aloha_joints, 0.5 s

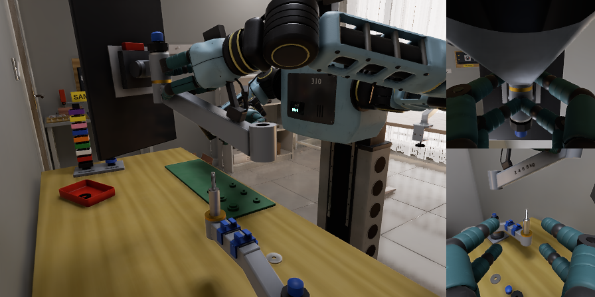R joints 51 30 -71 132 -4 -50 150, 441 107 1026, 67 74 -7, 74 -67 -1, 48, tips 19 -32 131, 19 32 131, -19 32 131, -19 -32 131. L joints 101 57 -86 78 -29 54 30, 613 175 1153, 38 -88 -28, 92 39 2, 25, tips 20 20 129, 19 -21 131, -19 -5 124, -19 5 124. Torso joints 616. Base. Camera 794 665 1180, -47 -84 -27, -87 49 -4
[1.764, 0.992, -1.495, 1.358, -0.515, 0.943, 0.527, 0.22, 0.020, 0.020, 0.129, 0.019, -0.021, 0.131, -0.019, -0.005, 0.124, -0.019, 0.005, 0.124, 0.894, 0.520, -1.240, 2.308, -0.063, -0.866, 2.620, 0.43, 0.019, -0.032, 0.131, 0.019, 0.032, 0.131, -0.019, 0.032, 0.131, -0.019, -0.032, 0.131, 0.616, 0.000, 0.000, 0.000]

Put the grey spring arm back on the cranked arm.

[1.698, 0.829, -1.435, 1.298, -0.438, 1.046, 0.415, 0.09, 0.019, -0.008, 0.115, 0.019, 0.021, 0.103, -0.019, 0.018, 0.108, -0.019, -0.019, 0.107, 0.892, 0.521, -1.241, 2.313, -0.066, -0.868, 2.619, 0.44, 0.019, -0.033, 0.131, 0.019, 0.032, 0.131, -0.019, 0.032, 0.131, -0.019, -0.032, 0.131, 0.617, 0.000, 0.000, 0.000]
